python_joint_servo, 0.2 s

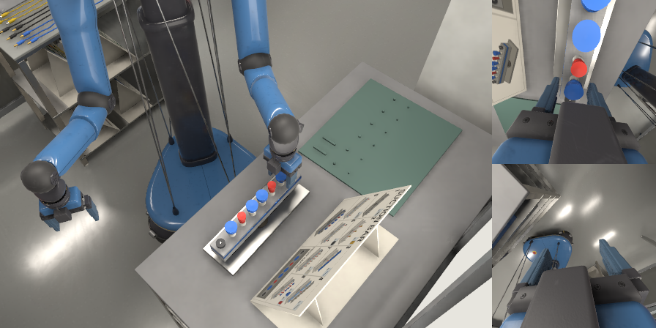R joints 24 9 105 0 -114 -24, 445 -377 144, 0 0 -100, 0 -100 0, 94. L joints -3 7 104 0 -111 -55, 469 195 126, 0 0 -100, -85 -53 0, 56. Torso joints 743. Base. Camera 1078 -38 1207, -53 12 -84, 27 96 -4
right.servo_j([0.419, 0.156, 1.827, 0.002, -1.981, -0.418])
right.gripper.move(0.094)
left.servo_j([-0.051, 0.118, 1.814, 0.002, -1.934, -0.958])
left.gripper.move(0.056)
torso.move(0.743)
base.move(0.000, 0.000, 0.000)

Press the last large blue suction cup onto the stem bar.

left.servo_j([-0.051, 0.117, 1.825, 0.002, -1.943, -0.958])
